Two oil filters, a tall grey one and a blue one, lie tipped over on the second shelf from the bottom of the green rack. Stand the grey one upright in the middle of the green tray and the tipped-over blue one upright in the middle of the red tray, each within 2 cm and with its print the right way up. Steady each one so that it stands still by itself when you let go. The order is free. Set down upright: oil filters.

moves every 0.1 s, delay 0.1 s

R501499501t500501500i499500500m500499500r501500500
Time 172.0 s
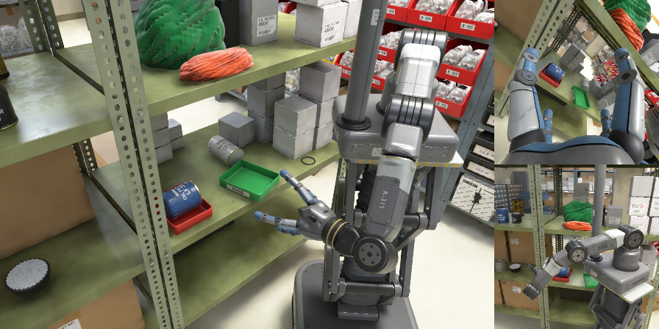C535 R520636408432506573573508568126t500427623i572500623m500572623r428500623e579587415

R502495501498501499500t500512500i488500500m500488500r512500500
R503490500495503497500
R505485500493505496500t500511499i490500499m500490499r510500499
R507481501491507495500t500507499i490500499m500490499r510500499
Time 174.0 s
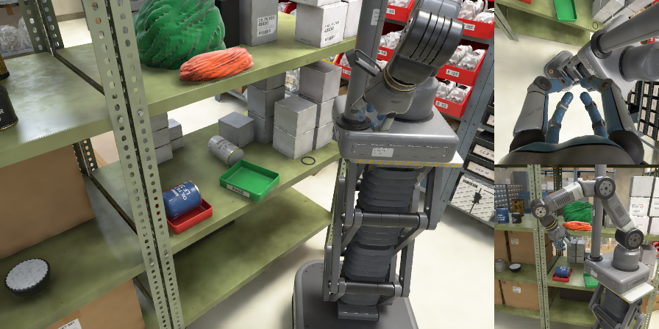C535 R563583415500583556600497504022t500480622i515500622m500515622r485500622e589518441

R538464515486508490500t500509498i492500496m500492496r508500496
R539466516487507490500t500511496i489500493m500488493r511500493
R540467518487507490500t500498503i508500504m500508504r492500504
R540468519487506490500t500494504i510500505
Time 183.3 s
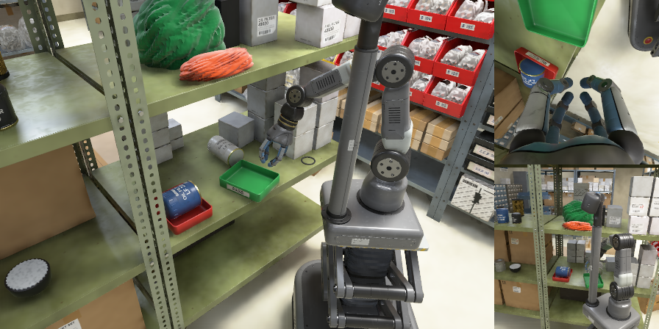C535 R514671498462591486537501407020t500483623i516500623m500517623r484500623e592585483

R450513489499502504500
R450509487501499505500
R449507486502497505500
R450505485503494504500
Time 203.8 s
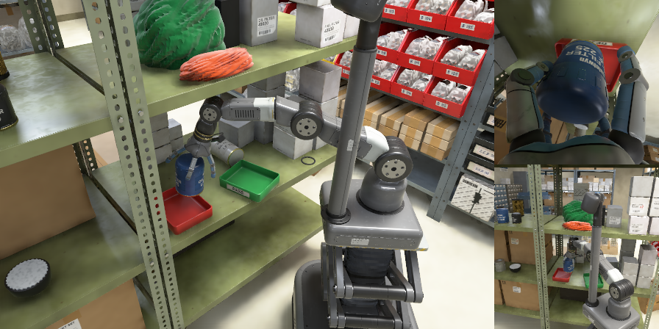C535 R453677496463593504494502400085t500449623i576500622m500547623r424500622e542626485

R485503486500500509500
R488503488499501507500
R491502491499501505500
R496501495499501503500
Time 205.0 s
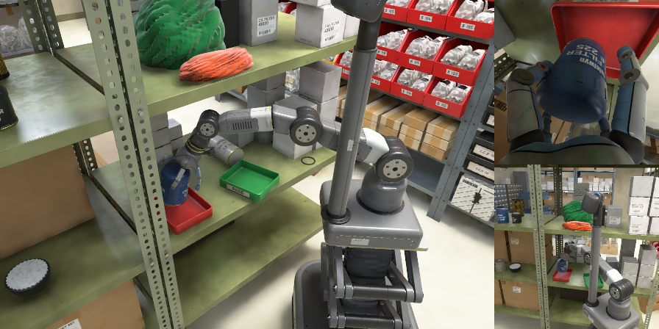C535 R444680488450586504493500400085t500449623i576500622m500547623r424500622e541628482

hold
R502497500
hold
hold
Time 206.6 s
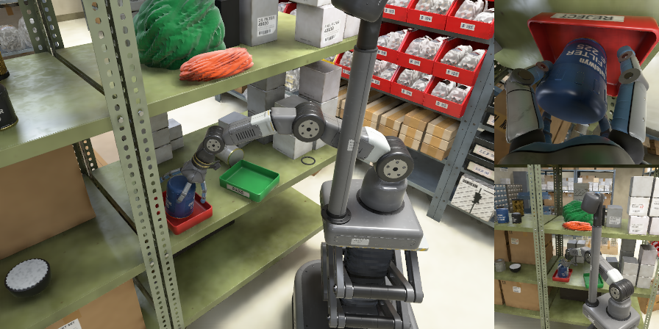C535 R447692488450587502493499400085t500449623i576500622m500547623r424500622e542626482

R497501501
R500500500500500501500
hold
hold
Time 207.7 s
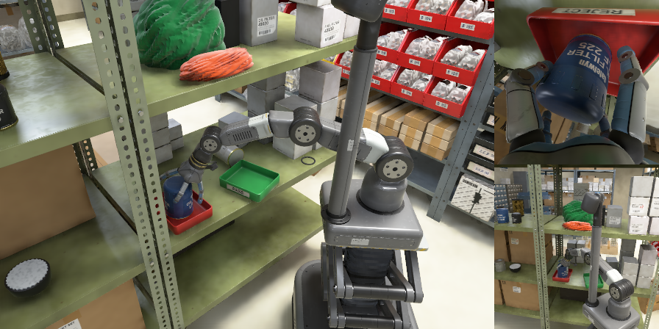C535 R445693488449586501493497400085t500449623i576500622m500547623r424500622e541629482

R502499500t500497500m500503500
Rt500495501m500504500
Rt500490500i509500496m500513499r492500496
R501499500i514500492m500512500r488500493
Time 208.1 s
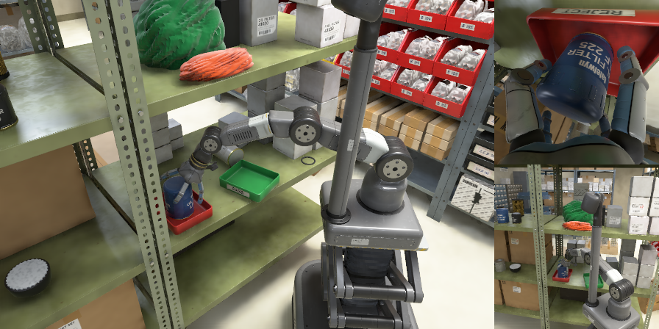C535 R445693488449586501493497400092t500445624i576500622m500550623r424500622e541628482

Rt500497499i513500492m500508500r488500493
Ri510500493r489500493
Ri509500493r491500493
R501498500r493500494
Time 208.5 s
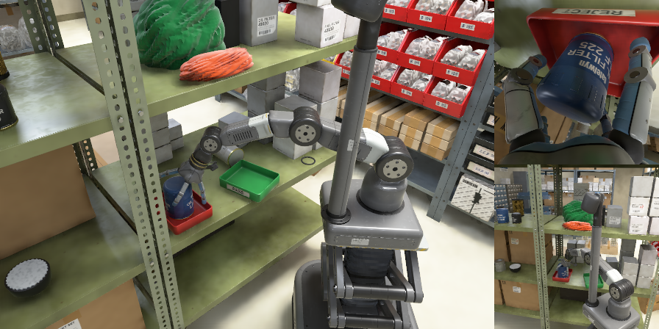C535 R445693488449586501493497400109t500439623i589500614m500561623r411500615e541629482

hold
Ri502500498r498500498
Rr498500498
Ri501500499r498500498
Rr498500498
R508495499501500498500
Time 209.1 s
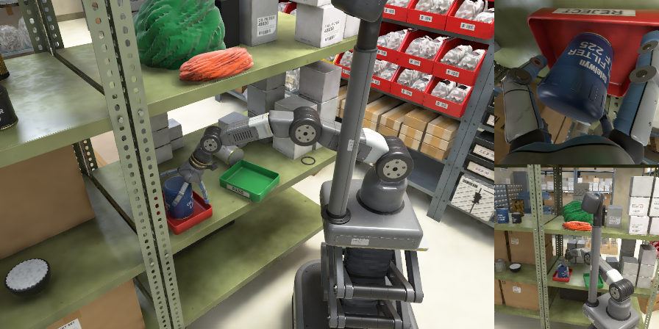C535 R445693488449586501493497400108t500439623i596500609m500561623r409500613e541629482

R517491499502499494500
R525487502503499492500r496500497
R531486507504501490500
R534486515505503489500
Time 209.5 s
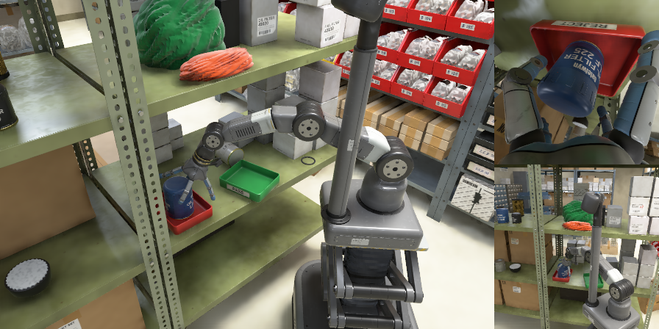C535 R451690488455589503494500400108t500439623i596500608m500561623r410500614e543623482

R534488522505506489500r497500497
R531492531504509490500r497500497
R528495539503513492500r497500497
R523498545503515494500
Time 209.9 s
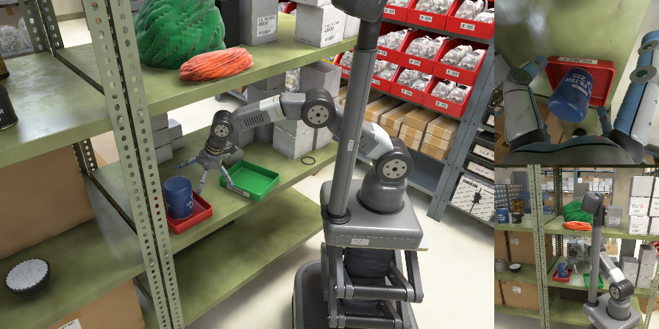C535 R465686498470595512486508401108t500439623i596500608m500561623r407500612e549614484

R519501548503516495500r497500497
R515503549503517497500r497500497
R514504549503518499500
R512504549502517501500
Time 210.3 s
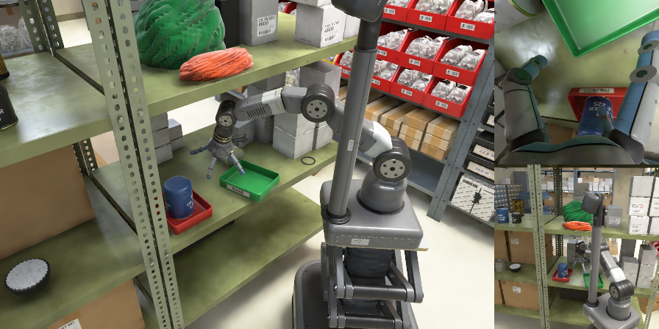C535 R474687519481596522464514408108t500439623i596500608m500561623r408500612e550614491

R512505549502517502500
R514503549501517504500
R515500548500516506500
R514495542499514508500
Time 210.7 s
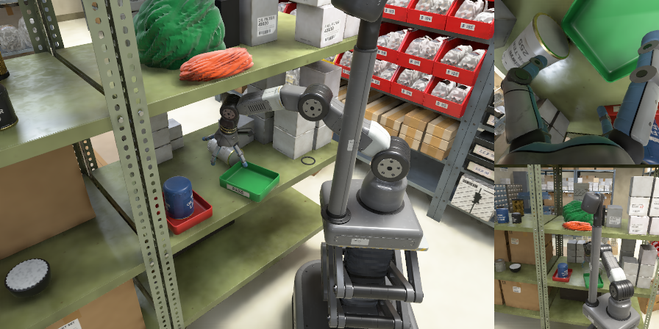C535 R479689541485595528441514421108t500439623i596500608m500561623r408500612e550618500

R513491535498511509500
R511489526498508508500
R509488519498506507500
R506492510499504505500
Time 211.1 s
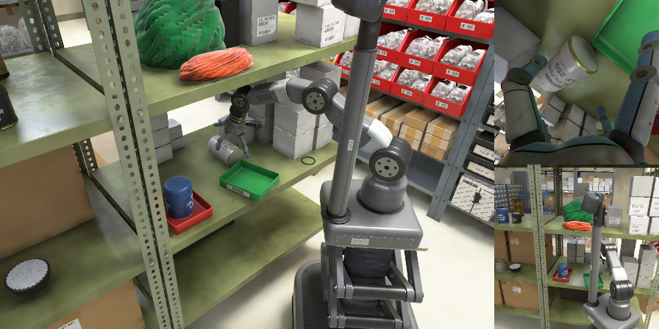C535 R484686557478593528427504432108t500439623i596500608m500561623r408500612e555616507

hold
hold
hold
hold
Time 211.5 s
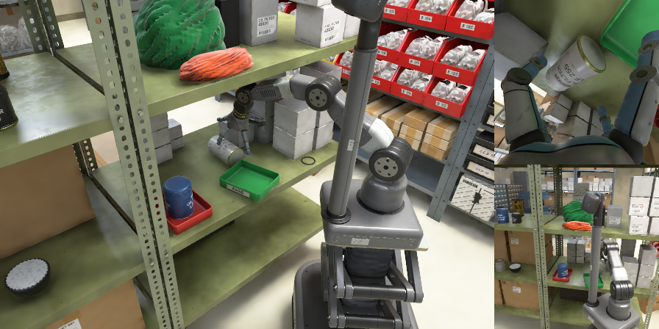C535 R486684559475593528424500435108t500439623i596500608m500561623r408500612e557614508

hold
R500499498
hold
hold
hold
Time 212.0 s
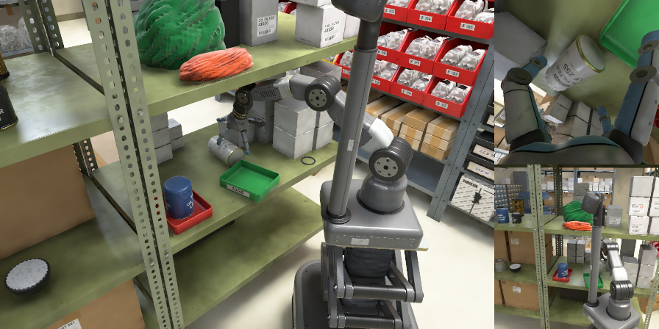C535 R485685559475593528424500435108t500439623i596500608m500561623r408500612e556615508

R499502503500497499500t500502500m500498500
R497505506499493499500t500508501i498500502m500488501r497500498
R496509508499491499500t500503501i500500501m500495501r496500496
R495512509500489500500t500510501i497500503m500486501r498500498
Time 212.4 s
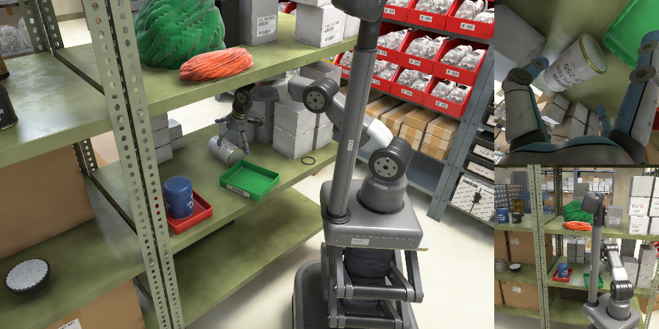C535 R484687561475593526429500430098t500444624i596500609m500555624r407500611e555617509

R495515509500489500500t500498499i501500499m500504499r497500497
R495517509500489500500t500497499
R496519508500491500500
R497521507500493500500
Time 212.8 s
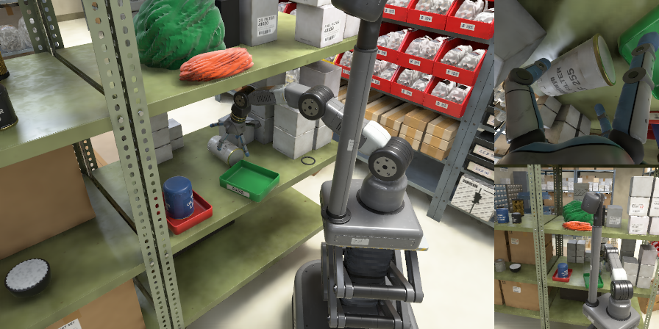C535 R482694565471594521442500419099t500444623i594500610m500556624r404500609e553625514

R498520504500495500500
R499518502500497501500
R500515501
R500512500
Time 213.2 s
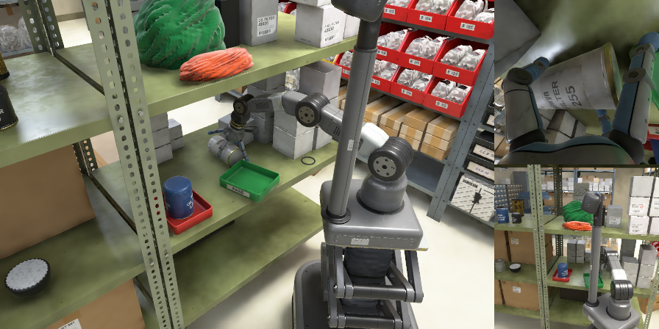C535 R480703567470594518447499415102t500442623i594500610m500558623r404500608e552633516

hold
R501500499
hold
hold
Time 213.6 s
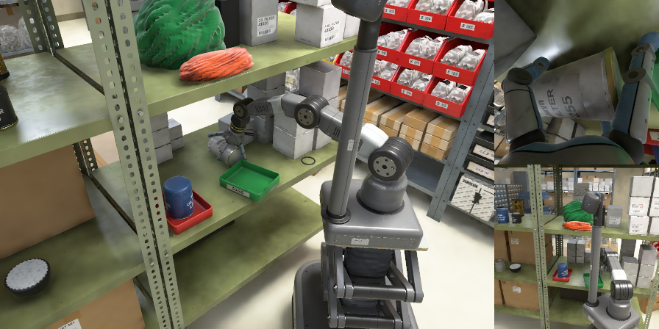C535 R480706567470593518447499415102t500442623i594500610m500558623r404500608e551635517

R501499500t500509500i502500498m500494500
R500499502t500515500m500488500
Rt500513500m500488500
R501499500t500506500m500488500
Rt500495500m500494500r500500501
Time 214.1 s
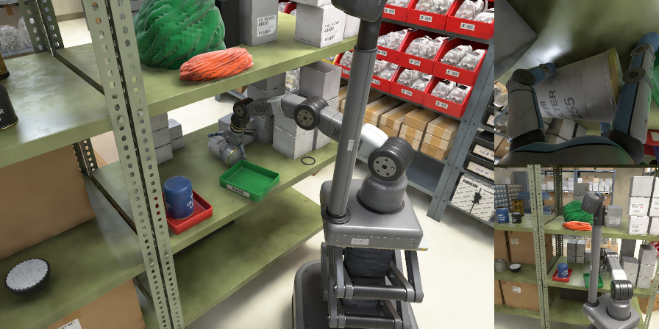C535 R480706567470594518447499415083t500454623i594500610m500549623r404500608e551636517

Rt500507499i499500500m500479497r503500503
Rt500519497i497500502m500466492r505500504
Rt500525495i495500504m500465490r507500506
Rt500529493i495500504m500462487r507500505
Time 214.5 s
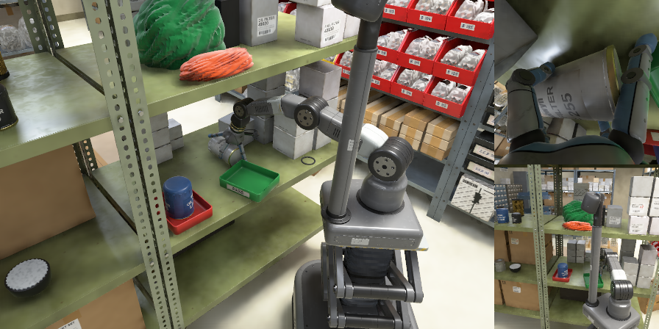C535 R480706567470593518447499415079t500452623i592500612m500544623r406500611e551636517

Rt500530492i496500503r505500504
Ri496500503
Rt500529493r502500501
hold
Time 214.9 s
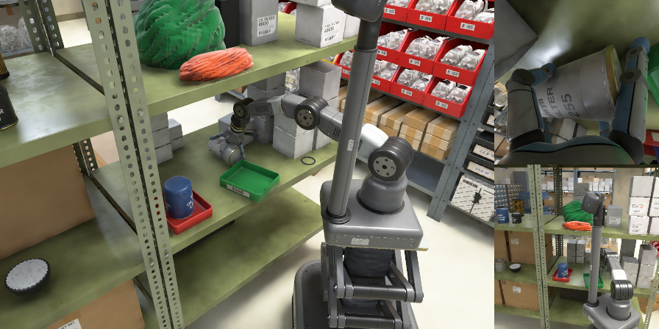C535 R480706568470593519447500415077t500453623i588500615m500544623r413500616e551636517

hold
R501489498i496500503r504500503
R501479498501499500500r506500503
R501470497502499502500
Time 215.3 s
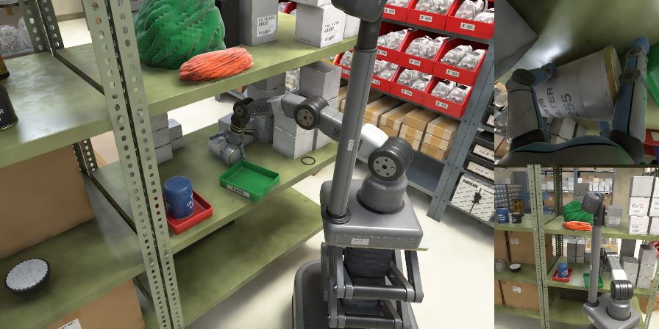C535 R480705567470594519447500415077t500453623i588500615m500544623r414500617e551635517

R504466495503500504500r502500501
R509469492503500506500r504500502
R515477488504499506500r505500502
R524486484504498506500
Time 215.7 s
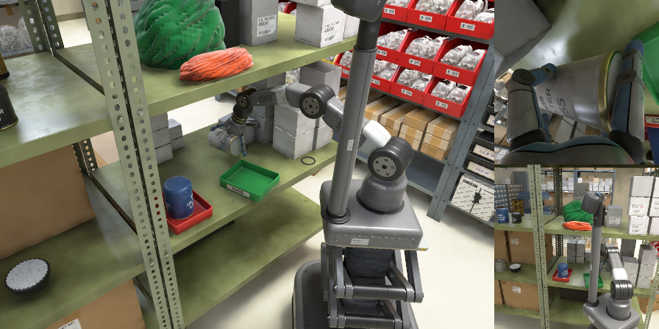C535 R481693566465591522447500415077t500454623i585500618m500544623r418500619e555622514

R532492481503498505500
R542496481502498503500
R549499481501497500500
R552501483500496498500
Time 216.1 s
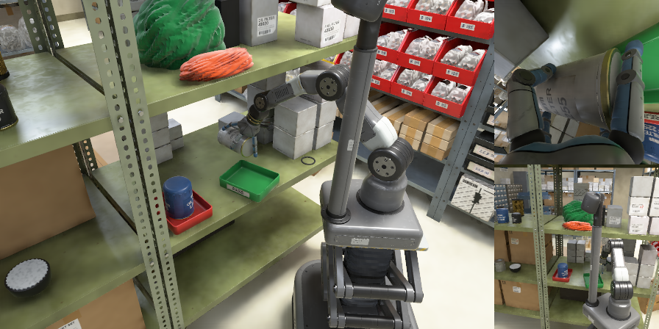C535 R494689559457587525450500413077t500454623i584500618m500544623r424500621e566605508

R551503487499496496500
R548504490498497495500
R545506491497497495500
R540508492497497495500
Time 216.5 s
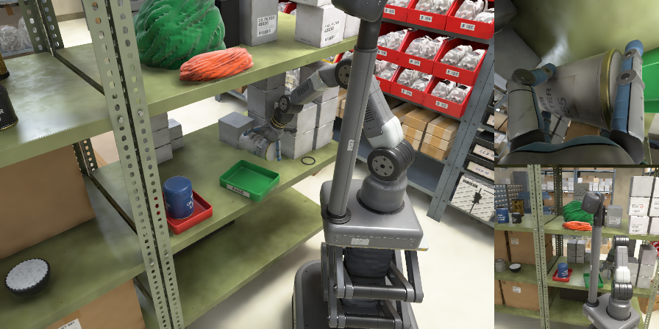C535 R516691553460589522454501411077t500454623i584500618m500544623r424500621e577596504

R536511493497498495500
R529513494498498496500
R523515495498499497500
R517516496498499497500
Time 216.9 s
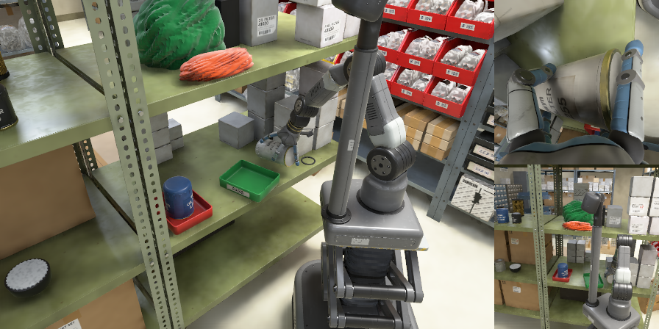C535 R531696550465592517458501409077t500454623i584500618m500544623r424500621e582594504

R511516497
R507514498500500499500
R505510499
R503505499
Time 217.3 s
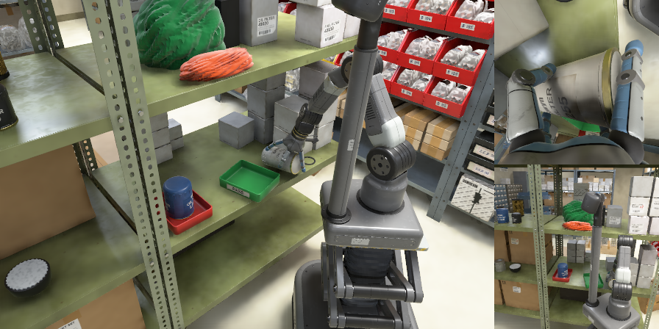C535 R536703549467593515459500409077t500454623i584500618m500544623r422500620e581596507

R501503499
hold
hold
R501498500500500500500
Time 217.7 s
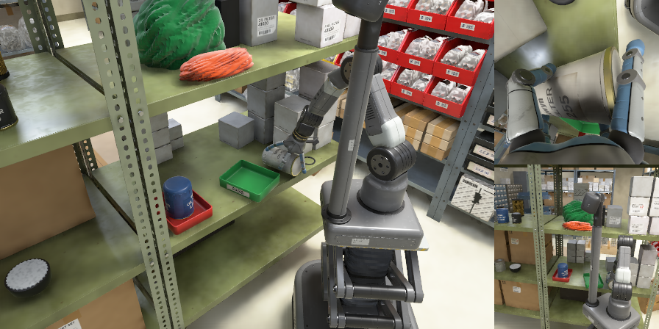C535 R537704549467593516459501409077t500453623i585500617m500544623r420500619e581596508

hold
hold
hold
hold
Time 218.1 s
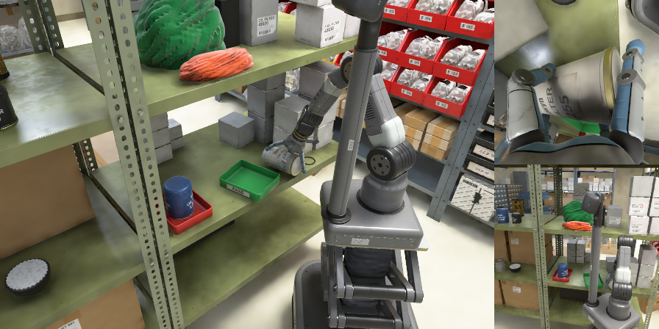C535 R536704549466593516459501409077t500453623i585500617m500544623r420500619e581596508

R501498499500500500500
hold
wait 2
R501500499t500522496i501500500m500470492r502500501
R501501499t500508499i499500500m500489499r501500501
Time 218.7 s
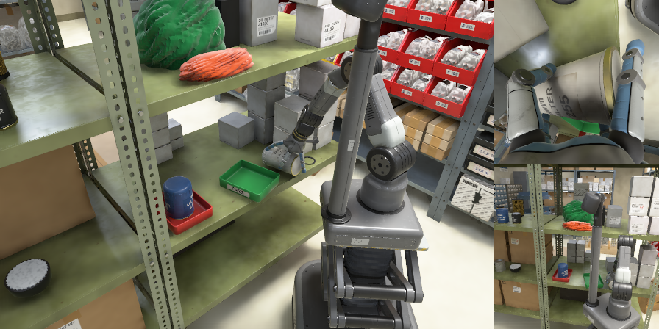C535 R536704549466593516459501409077t500453623i585500617m500544623r421500620e581596508

R502503498499500499500t500499500i499500500m500501500r501500500
Rt500497500m500503500r501500500
R501502499499500499500t500496500i501500499m500505500
Rt500488500i505500497m500514500r496500498
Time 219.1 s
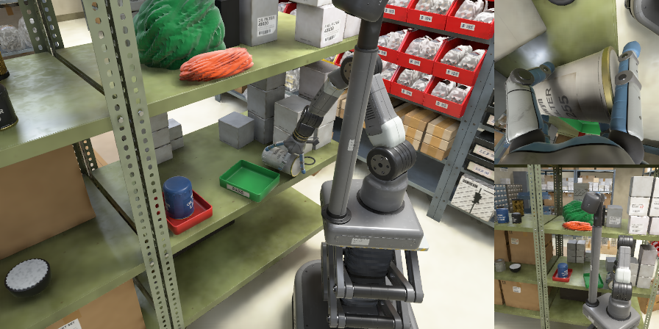C535 R537705549467593516459501409083t500450623i582500619m500547623r419500618e581596508

Ri512500491m500512500r490500494
Rt500495500i518500485m500508500r490500494
Ri512500490r489500492
Ri506500494
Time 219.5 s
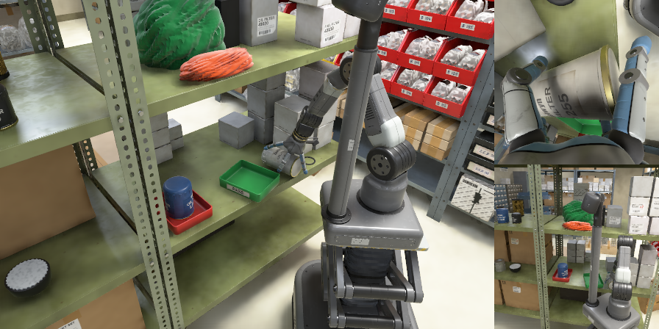C535 R537705549467593515459500409104t500441623i592500612m500558623r409500613e581596508

Ri503500497
R501498499i503500497
hold
hold
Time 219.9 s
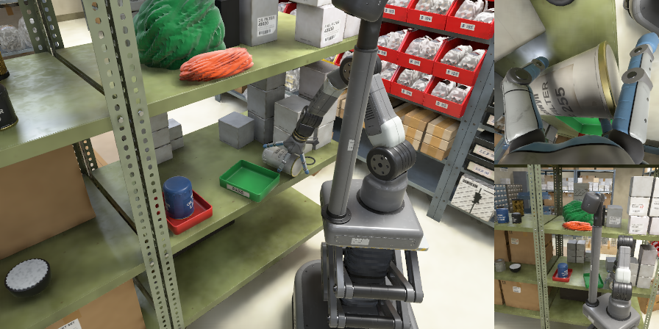C535 R537705549467593515459500409103t500442623i594500611m500558623r404500609e581596508

R501497500
R500493500
R498489499499500501500
R498485498498500501500
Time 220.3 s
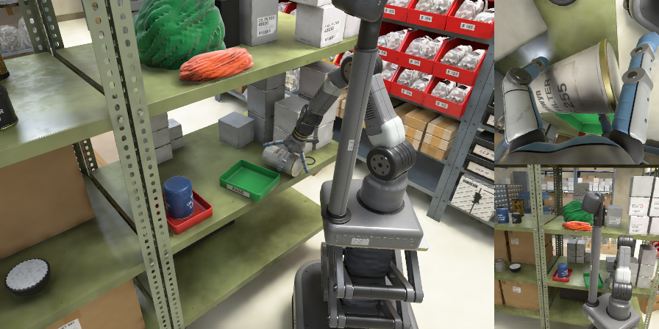C535 R536703549467593515459500409103t500442623i594500610m500558623r404500609e581596508

R498483498497501501500
R497483498495502500500
R496484498493503499500
R497486498491504497500
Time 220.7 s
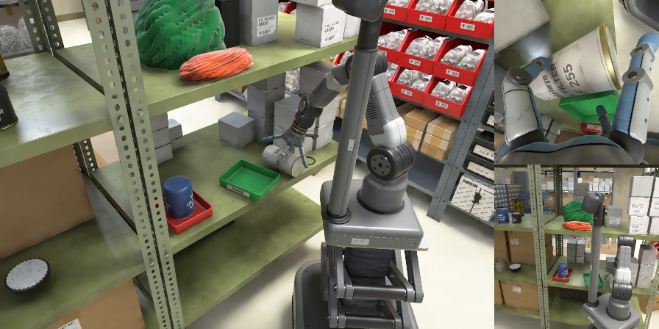C535 R535697548467594510457494410103t500442623i594500610m500558623r404500609e583594505

R498489498489505495500
R498493498488507493500
R498497498488507491500
R497500500491505488500
